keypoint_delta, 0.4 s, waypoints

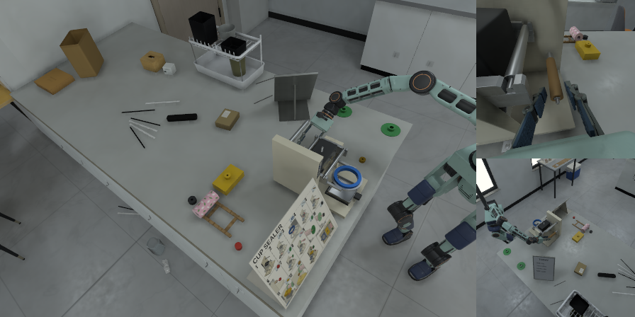R 199 1131 937, -63 55 -54, -75 -26 60, 46. Base. Camera 1243, -9 78 62, 99 11 0

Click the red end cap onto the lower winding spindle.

R576497590501500501500500501 B500500500
